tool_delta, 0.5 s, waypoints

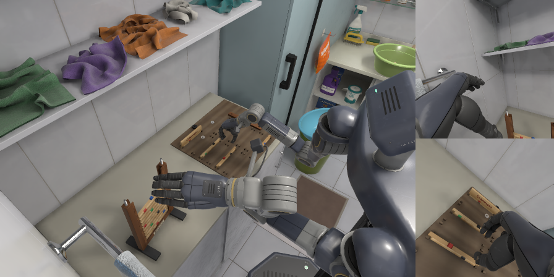R 104 947 956, -1 100 -1, -82 0 58, 38, tips 15 20 124, 23 73 126, 6 73 125, -10 40 66, -21 40 59. L -64 531 380, -55 71 44, 83 52 20, 96, tips 15 12 123, 21 -106 124, 4 -106 125, -13 -107 122, -28 -104 102. Base. Camera 1852, 0 70 71, 100 0 0

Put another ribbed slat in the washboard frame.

R341380545501499504501t499500500i500500500m500500500r500500500l500500499 L500500500500500500500 B500500500
